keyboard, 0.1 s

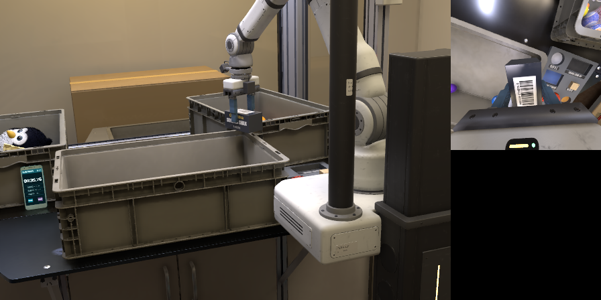R 38 372 1628, 0 100 0, 76 0 65, 58. Base. Camera 626, -1 28 96, 100 5 0

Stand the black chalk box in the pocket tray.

> d12 w8 q4 x10
